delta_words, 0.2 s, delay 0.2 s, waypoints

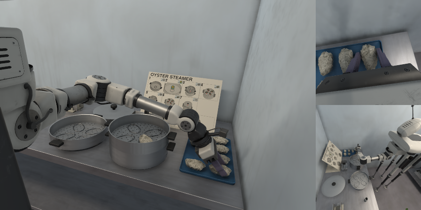R 264 449 546, 63 76 -14, -23 1 -97, 48. Base. Camera 483, 2 37 93, 100 -6 0

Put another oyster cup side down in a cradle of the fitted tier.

R left 37 up 70 away 23 ccw 6 close 10 B500500500
